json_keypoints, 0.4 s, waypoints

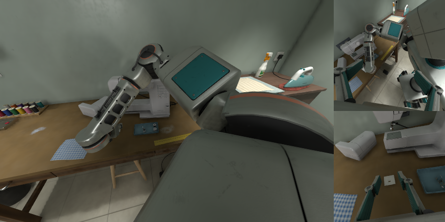R 660 -302 64, 57 -57 -59, -70 -71 0, 52. L 351 43 548, -10 -77 -62, -92 32 -24, 144. Camera 168 -73 520, 42 -68 -61, -85 -53 0
{"right": {"points": [591.3, -233.3, 134.3, 685.6, -276.0, 63.6, 634.6, -327.3, 63.6]}, "left": {"points": [364.0, 135.5, 623.1, 276.3, 68.7, 528.4, 426.6, 16.4, 568.2]}}

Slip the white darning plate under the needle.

{"right": {"points": [594.5, -227.3, 131.5, 690.1, -270.7, 63.0, 639.1, -322.2, 62.8]}, "left": {"points": [363.7, 135.3, 623.3, 276.1, 68.3, 528.7, 426.3, 16.1, 568.5]}}
